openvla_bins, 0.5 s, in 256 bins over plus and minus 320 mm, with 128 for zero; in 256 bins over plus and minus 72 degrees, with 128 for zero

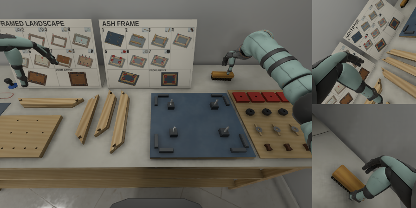R 354 -181 671, -1 64 77, 6 -77 64, 62, tips 13 2 105, 18 77 105, 3 77 105. L -315 -89 363, 0 63 78, -30 74 -60, 81, tips 13 10 103, 18 -89 104, 3 -89 105. Base. Head 0 41. Camera 1328, 0 -63 -78

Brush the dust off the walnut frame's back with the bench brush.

128 128 129 128 128 128 180 128 129 128 128 126 128 128 126 128 128 128 128 128 128 128 255 128 128 128 128 128 128 128 128 128 128 128 128 128 128
